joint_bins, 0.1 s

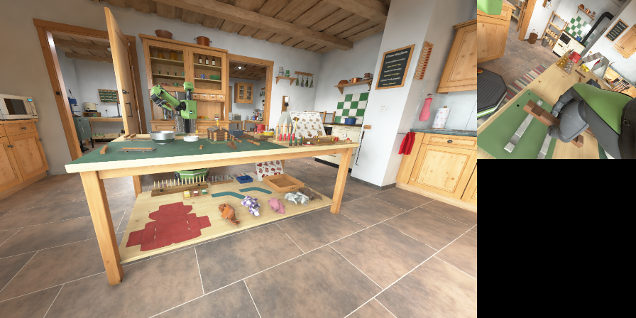R joints -41 129 67 73 72, 478 -431 926, 0 2 -100, 28 96 2, 15, tips 16 31 124, 24 61 126, 6 61 125, -10 43 56. Torso joints 525. Base. Camera 2179 -1019 988, -71 65 -27, 67 75 2

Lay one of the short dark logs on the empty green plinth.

127 128 128 127 128 2 128 128 128 128 128 128 128 128 128 128 128 128 120 128 128 128
